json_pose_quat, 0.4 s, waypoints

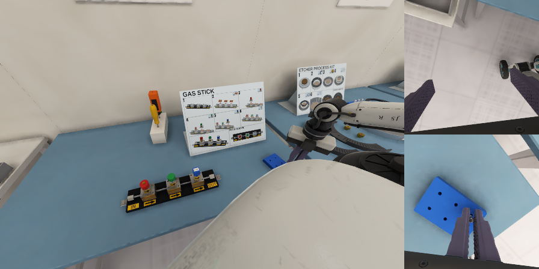R 144 -564 903, 0 0 -100, -97 -26 0, 8. L 329 500 1210, 0 0 -100, 0 -100 0, 128. Base. Head -41 41. Camera 133 -56 1369, 56 -50 -66, -66 -75 0
{"right": {"position": [0.144, -0.564, 0.903], "rotation": [0.001, -0.793, 0.609, 0.001], "gripper": 0.008}, "left": {"position": [0.329, 0.500, 1.210], "rotation": [0.000, 1.000, 0.000, 0.000], "gripper": 0.128}, "base": [0.000, 0.000, 0.000], "head": [-0.721, 0.722]}

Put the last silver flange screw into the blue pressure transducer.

{"right": {"position": [0.184, -0.511, 0.948], "gripper": 0.005}, "left": {"position": [0.329, 0.501, 1.210]}, "head": [-0.720, 0.721]}
